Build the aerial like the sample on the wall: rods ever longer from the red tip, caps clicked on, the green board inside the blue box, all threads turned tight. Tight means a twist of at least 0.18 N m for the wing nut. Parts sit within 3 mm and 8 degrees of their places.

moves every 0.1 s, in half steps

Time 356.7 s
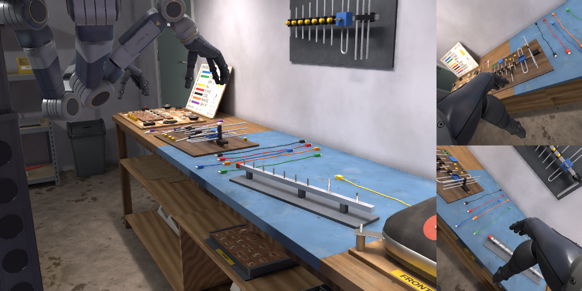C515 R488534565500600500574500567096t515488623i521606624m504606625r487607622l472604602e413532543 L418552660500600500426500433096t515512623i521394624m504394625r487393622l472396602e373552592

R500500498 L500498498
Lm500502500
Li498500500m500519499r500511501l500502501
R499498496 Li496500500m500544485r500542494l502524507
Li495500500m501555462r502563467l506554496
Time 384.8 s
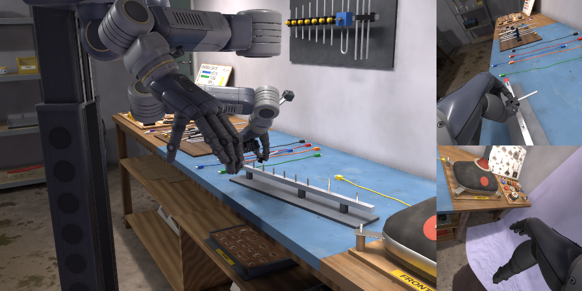C515 R491548414500600500591500458096t515488623i521606624m504606625r487607622l472604602e518501473 L529589562527593526560505420005t516468625i516439625m507456566r490459560l478459553e453539522

L505510503493500509500e523506504
L505512505494500511500t499495498e524512508
L505512505495502509500e520512509
L503510504497502505500e511508506
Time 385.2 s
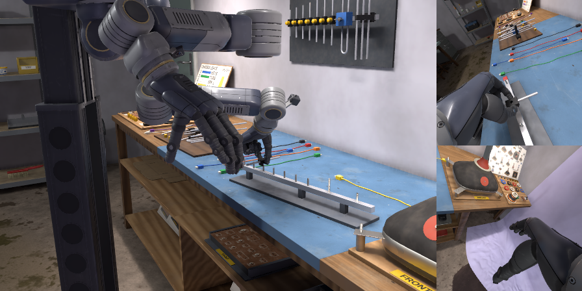C515 R491548414500600500591500458096t515488623i521606624m504606625r487607622l472604602e518501473 L530592563521595522559506419005t515468624i516439625m507456566r490459560l478459553e457540523

L498510502
L498510500
L498510500
L498514502
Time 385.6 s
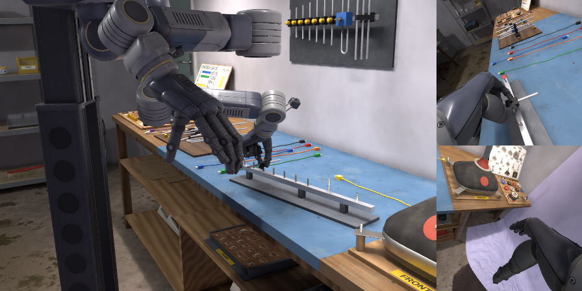C515 R491548414500600500591500458096t515488623i521606624m504606625r487607622l472604602e518501473 L530594563521595522559506419005t515468624i516439625m507456566r490459560l478459553e457541524

L498518502
L498518502
L498516502
L498510502
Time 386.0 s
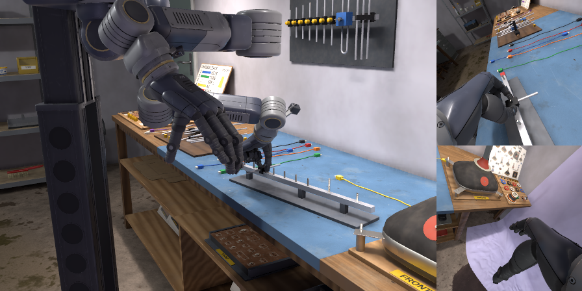C515 R491548414500600500591500458096t515488623i521606624m504606625r487607622l472604602e518501473 L530598563521595522559506419005t515468624i516439625m507456566r490459560l478459553e457543525

hold
Lt501495499
Lt501494499i500507498r499499499
Lt501495499i501506498
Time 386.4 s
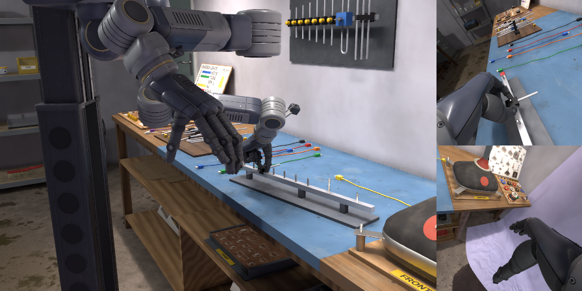C515 R491548414500600500591500458096t515488623i521606624m504606625r487607622l472604602e518501473 L530598563521595522559506419005t515468624i515439625m507456566r490458559l478459553e457543525

Lt500498500i500502500r500500499
Lt500501500i500499500r501501501
Lt500503500i500498500
Lt500504500i500497500
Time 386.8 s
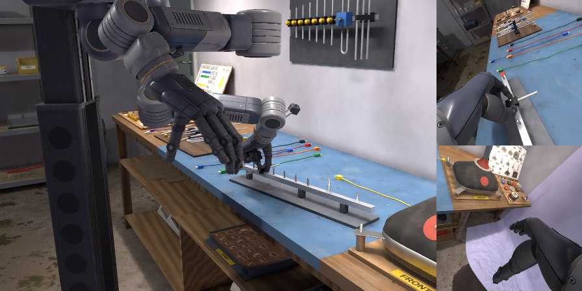C515 R491548414500600500591500458096t515488623i521606624m504606625r487607622l472604602e518501473 L530598563521595522559506419007t515468624i516437626m507456566r491459560l478459553e457543525

Lt500504500i500497500
Lt500504500
Lt500505501
L500496502
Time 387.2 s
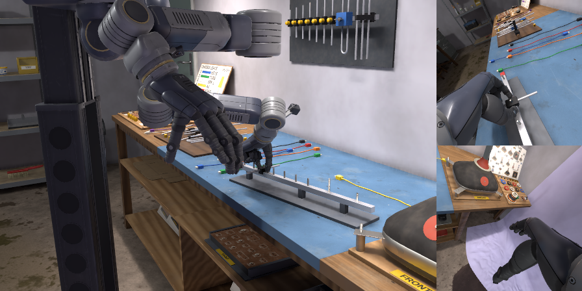C515 R491548414500600500591500458096t515488623i521606624m504606625r487607622l472604602e518501473 L530598563521595522559506419010t516471624i515434626m507456566r491459560l478459553e457543525

L498472502
L497446507i500499500m500500501l500500501
L490432524t500499500m500500502r500500502l500501502
L482432550t500499500r499500503l500501504
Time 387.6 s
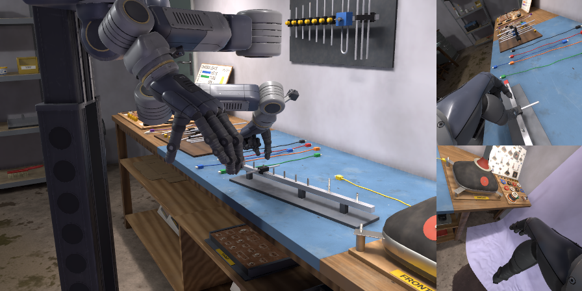C515 R491548414500600500591501458096t515488623i521606624m504606625r487607622l472604602e518501473 L529586566521595521559505419013t515473624i516433626m507456567r491459561l478460555e457540523

L472452577498500502500m499500502r499500503l501501504
L465478597498502502500m499500502l501501504
L462492605m500500502r500500502l500500502
L463496607500502502500m500500502r500500502l500500501
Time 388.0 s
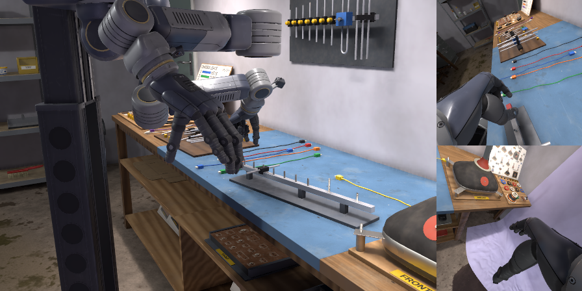C515 R491548414500600500591500458096t515488623i521606624m504606625r487607622l472604602e518501473 L521581587520596520558505418013t515473624i516433626m506457570r490459564l478461559e454543525

L463500607498502502500m500500502
L463500607m500500502
L461500608500502502500m500500502r500501501
L460500606m500500502
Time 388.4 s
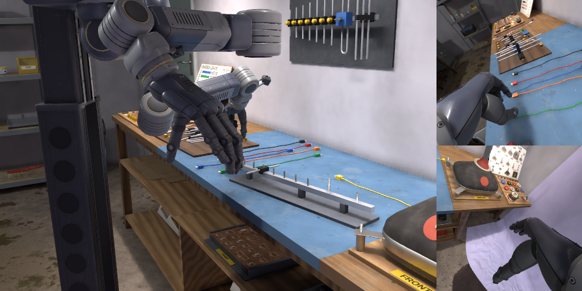C515 R491548414500600500591500458096t515488623i521606624m504606625r487607622l472604602e518501473 L513582610519596519556505417013t515473624i516433626m506457572r490460565l478461559e456549530

L465500597500502500500m500500502e509562567
L470498588m500500502e485596618
L468500588498502502500e472598652
L465500597e470574657
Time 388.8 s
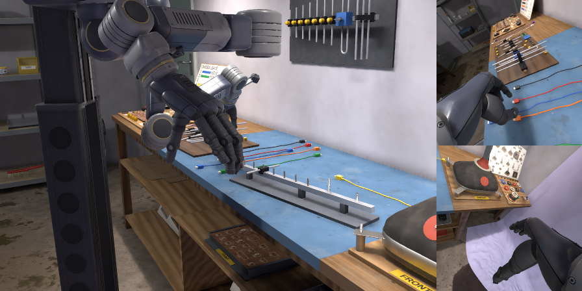C515 R491548414500600501591501458096t515488623i521606624m504606625r487607622l472604602e518501473 L506582629518597518555505417013t515473624i516433626m506457574r490460566l478461559e454566553

L462500605498502502500e474548640
L460500606498502502500e476528617
L460498606498502502500e481514598
L462498605498502500500e489506583
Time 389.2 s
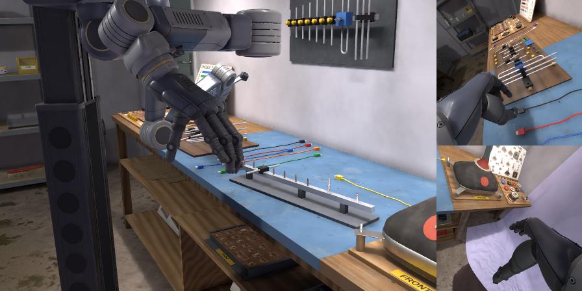C515 R491548414500600500591500458096t515488623i521606624m504606625r487607622l472604602e518501473 L498582653517597516554505416013t515473624i516433626m506457574r490460566l478461559e450573579

L462498605498502500500e495502570
L464498605e502500561
L460498606500502502500e507498556
L460500606500504502500e513496553
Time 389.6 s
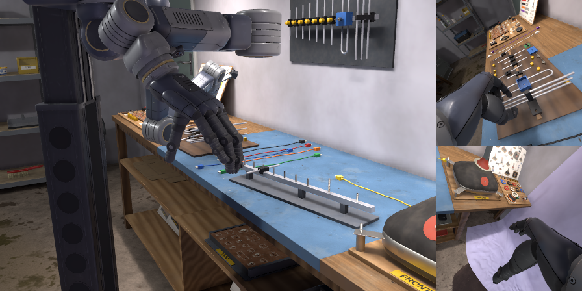C515 R491548414500600500591500458096t515488623i521606624m504606625r487607622l472604602e518501473 L490581676516598515552504415013t515473624i516433626m506457574r490460566l478461559e450573594

L462500605e517492554
L462500605500502502500e521490555
L460500606e516484560
L462500603500502502500
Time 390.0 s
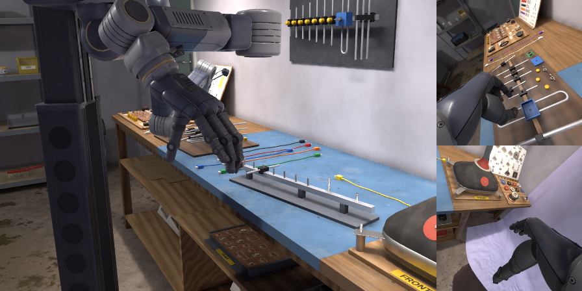C515 R491548414500600500591500458096t515488623i521606624m504606625r487607622l472604602e518501473 L482581699516598514550504414013t515473624i516433626m506457574r490460566l478461559e453571607

L458500604500502502500
L458502606500502502500e509472567
L460502606500502502500e511468567
L462502603501502504500
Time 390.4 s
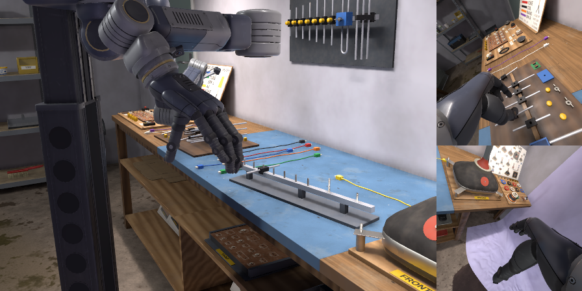C515 R491548414500600500591500458096t515488623i521606624m504606625r487607622l472604602e518501473 L474581722515598512549503413013t515473624i516433626m506457574r490460566l478461559e455564622

L462506601
L461516595500500502500
L466532580500502502500
L475554557
